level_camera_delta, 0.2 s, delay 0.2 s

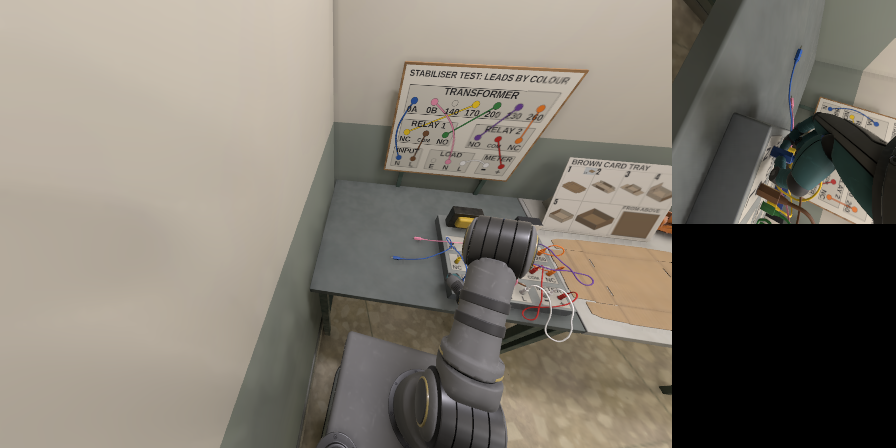R 425 708 338, 68 57 45, -55 0 84, 2, tips 13 28 90, 16 48 92, 5 38 53. Base. Camera 763, 0 77 64, 100 0 0

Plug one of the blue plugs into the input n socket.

R497496498500500500506t500496499i499503499m500500500 B500500500
